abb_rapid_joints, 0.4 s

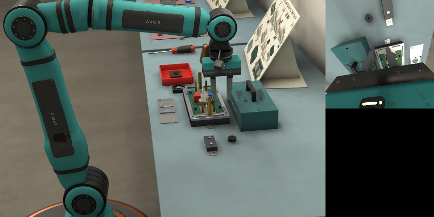R joints 24 -14 113 1 81 -92, 474 -181 114, 0 1 -100, -93 37 0, 34. Base. Camera -269 -1447 782, 36 83 -43, 91 -42 -5
MoveAbsJ [23.9,-13.9,112.8,0.7,81.0,-92.3], vmax, fine, tool0;
g_MoveTo 34.1;
Set_base [0.0,0.0,0.0];

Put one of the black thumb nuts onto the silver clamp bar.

MoveAbsJ [33.6,-10.9,113.0,0.0,77.9,-101.1], vmax, fine, tool0;
